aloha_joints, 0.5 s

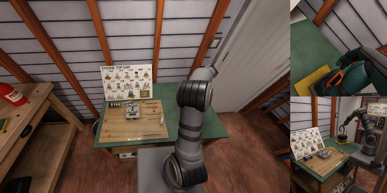R joints -8 30 -46 93 54 46 -62, 530 -192 223, -7 -2 -100, 100 0 -7, 53, tips 13 7 105, 17 72 105, 3 74 105. Torso joints 575. Base. Camera 17 153 744, 65 -4 -76, -6 -100 0
[-0.131, 0.528, -0.806, 1.619, 0.949, 0.800, -1.088, 0.66, 0.013, 0.007, 0.105, 0.017, 0.072, 0.105, 0.003, 0.074, 0.105, 0.575, 0.000, 0.000, 0.000]

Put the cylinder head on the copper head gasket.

[-0.297, 0.485, -0.653, 1.722, 0.882, 0.866, -1.309, 0.65, 0.013, 0.007, 0.104, 0.017, 0.072, 0.105, 0.003, 0.072, 0.105, 0.575, 0.000, 0.000, 0.000]
